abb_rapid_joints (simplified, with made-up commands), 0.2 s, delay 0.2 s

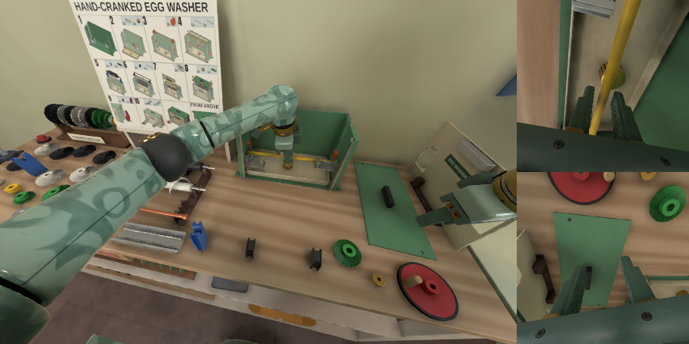R joints 109 77 -85 133 120 -103 72, 439 -300 146, 26 7 -96, -28 96 0, 45. L joints 92 5 -70 58 99 -99 -12, 663 -1 79, 20 -20 -96, 98 0 21, 23. Torso joints 219. Base. Head 11 45. Camera 200 15 455, 69 13 -71, 19 -98 0
T_ROB_R: MoveAbsJ [109.4,76.5,-85.2,132.9,119.7,-102.5,72.4], v10, fine, tool0;
T_ROB_R: g_MoveTo 44.6;
T_ROB_L: MoveAbsJ [91.6,4.7,-69.7,57.8,98.6,-99.4,-11.6], v10, fine, tool0;
T_ROB_L: g_MoveTo 22.8;
Set_torso [219.2];
Set_base [0.0,0.0,0.0];
Set_head [10.9,44.9];

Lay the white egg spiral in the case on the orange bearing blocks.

T_ROB_L: MoveAbsJ [93.1,6.2,-69.4,61.4,101.2,-102.3,-8.2], v100, fine, tool0;
Set_base [-0.1,0.0,0.0];
